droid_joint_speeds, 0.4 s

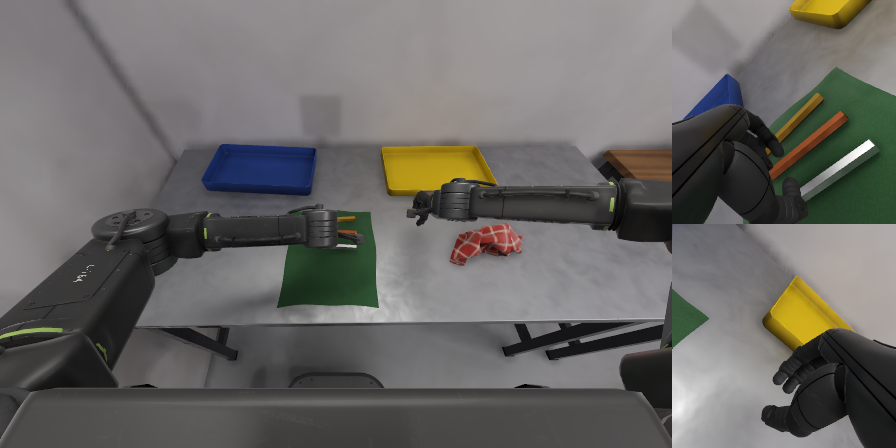R joints 90 53 -120 111 36 -52 87, 527 -221 948, 0 1 -100, 100 -3 0, 21, tips 12 23 105, 18 56 105, 3 56 106, -11 57 103, -24 58 92. L joints 62 25 -92 106 24 -80 87, 486 14 920, 0 0 -100, -100 3 0, 13, tips 14 -21 90, 14 -58 92, 6 -36 62, -8 -34 55, -18 -33 50. Torso joints 819. Base. Head 0 54. Camera 127 -1 1479, 58 0 -81, 0 -100 0

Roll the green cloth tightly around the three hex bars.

[0.00, 0.00, 0.00, 0.00, 0.00, 0.00, 0.00, 0.74, 0.000, 0.000, 0.000, 0.000, 0.000, 0.000, 0.000, 0.000, 0.000, 0.000, 0.000, 0.000, 0.000, 0.000, 0.000, 0.01, 0.00, -0.01, 0.00, 0.00, 0.00, 0.01, 0.80, 0.001, 0.009, 0.014, 0.000, -0.013, 0.018, -0.001, -0.001, 0.019, 0.000, 0.001, 0.009, 0.000, 0.000, 0.002, 0.000, 0.000, 0.000, 0.000, 0.00, 0.00]
